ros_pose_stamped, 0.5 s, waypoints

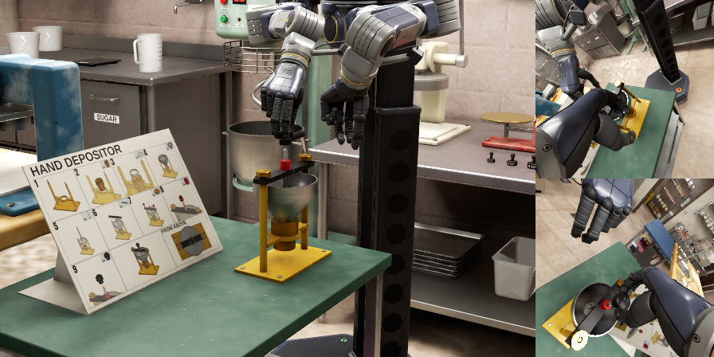R 301 438 1072, 8 -6 -100, 57 82 0, 30, tips 15 25 124, 24 69 125, 6 70 125, -10 43 56, -22 42 51. L 215 591 1082, 0 0 -100, -3 100 0, 33, tips 15 -23 124, 24 -71 125, 6 -71 125, -10 -40 66, -21 -39 59. Base. Camera 764 2041 1419, -25 -93 -26, -97 26 0
right_pose: {position: {x: 0.3013, y: 0.4381, z: 1.0723}, orientation: {x: 0.296, y: 0.954, z: -0.015, w: 0.046}}
right_gripper: {position: 0.0297}
right_thumb: {thumb_x: 0.0153, thumb_y: 0.0249, thumb_z: 0.1242}
right_index: {index_x: 0.0238, index_y: 0.0694, index_z: 0.1251}
right_middle: {middle_x: 0.0062, middle_y: 0.0697, middle_z: 0.1249}
right_ring: {ring_x: -0.0099, ring_y: 0.0432, ring_z: 0.0558}
right_little: {little_x: -0.0220, little_y: 0.0421, little_z: 0.0510}
left_pose: {position: {x: 0.2147, y: 0.5905, z: 1.0821}, orientation: {x: 0.014, y: -1.000, z: 0.002, w: 0.002}}
left_gripper: {position: 0.0334}
left_thumb: {thumb_x: 0.0147, thumb_y: -0.0225, thumb_z: 0.1242}
left_index: {index_x: 0.0237, index_y: -0.0708, index_z: 0.1254}
left_middle: {middle_x: 0.0058, middle_y: -0.0710, middle_z: 0.1253}
left_ring: {ring_x: -0.0098, ring_y: -0.0403, ring_z: 0.0658}
left_little: {little_x: -0.0212, little_y: -0.0386, little_z: 0.0592}
base: {forward: 0.0000, left: 0.0000, turn_left: 0.000}

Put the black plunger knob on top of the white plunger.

right_pose: {position: {x: 0.3002, y: 0.4376, z: 1.0625}, orientation: {x: 0.296, y: 0.954, z: -0.016, w: 0.046}}
right_gripper: {position: 0.0150}
right_thumb: {thumb_x: 0.0161, thumb_y: 0.0353, thumb_z: 0.1220}
right_index: {index_x: 0.0234, index_y: 0.0642, index_z: 0.1241}
right_middle: {middle_x: 0.0060, middle_y: 0.0645, middle_z: 0.1239}
right_ring: {ring_x: -0.0100, ring_y: 0.0434, ring_z: 0.0556}
right_little: {little_x: -0.0216, little_y: 0.0421, little_z: 0.0512}
left_pose: {position: {x: 0.2148, y: 0.5904, z: 1.0822}, orientation: {x: 0.014, y: -1.000, z: 0.002, w: 0.002}}
left_gripper: {position: 0.0336}
left_thumb: {thumb_x: 0.0149, thumb_y: -0.0232, thumb_z: 0.1242}
left_index: {index_x: 0.0237, index_y: -0.0712, index_z: 0.1253}
left_ring: {ring_x: -0.0099, ring_y: -0.0403, ring_z: 0.0657}
left_little: {little_x: -0.0210, little_y: -0.0388, little_z: 0.0588}
base: {forward: 0.0001, left: 0.0000, turn_left: 0.000}
